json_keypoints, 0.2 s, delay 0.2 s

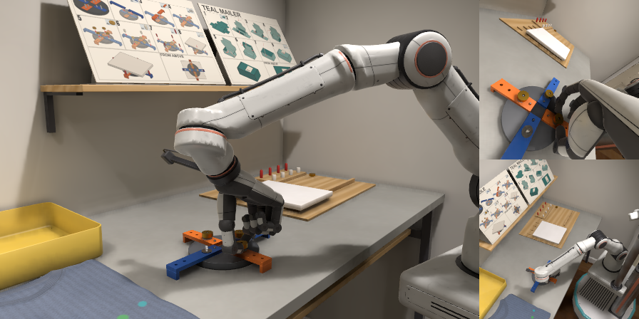R 367 462 27, 0 0 -100, 22 -97 0, 13, tips 14 41 155, 36 88 157, 9 63 98, -14 59 88, -30 58 80. Base. Camera -263 913 358, 81 -56 -18, -57 -82 0
{"arm": {"points": [367.5, 461.8, 147.1, 363.5, 477.7, 27.1, 370.8, 445.8, 27.1], "thumb": [14.3, 41.5, 154.9], "index": [36.1, 87.5, 156.7], "middle": [9.4, 63.5, 97.8], "ring": [-13.8, 59.3, 88.4], "little": [-30.4, 58.0, 80.0]}, "base": [0.0, 0.0, 0.000]}

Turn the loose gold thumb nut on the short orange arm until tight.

{"arm": {"points": [367.4, 461.8, 147.2, 364.8, 471.5, 27.2, 369.3, 452.0, 27.2], "thumb": [13.9, 54.3, 153.2], "index": [36.0, 75.2, 153.9], "middle": [9.4, 63.5, 97.1], "ring": [-13.9, 59.3, 88.6], "little": [-30.0, 58.0, 80.0]}, "base": [-0.1, 0.0, 0.000]}
